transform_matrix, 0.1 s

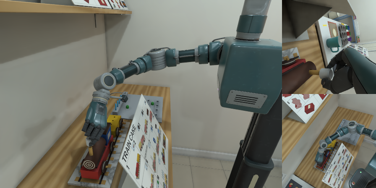R 525 261 186, 37 32 -87, -65 76 1, 13, tips 15 27 124, 15 67 125, 6 44 71, -10 41 63, -22 39 57. Base. Camera 191 674 615, 29 -86 -43, -94 -33 3
matrix: -0.661 -0.653 0.369 0.525 -0.567 0.757 0.325 0.261 -0.491 0.006 -0.871 0.186; gripper: 0.013; thumb: 0.015 0.027 0.124; index: 0.015 0.067 0.125; middle: 0.006 0.044 0.071; ring: -0.010 0.041 0.063; little: -0.022 0.039 0.057
base: 0.000 0.000 0.000

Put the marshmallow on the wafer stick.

matrix: -0.655 -0.658 0.371 0.525 -0.570 0.753 0.328 0.267 -0.496 0.003 -0.869 0.178; gripper: 0.009; thumb: 0.015 0.030 0.124; index: 0.016 0.064 0.125; little: -0.021 0.039 0.057
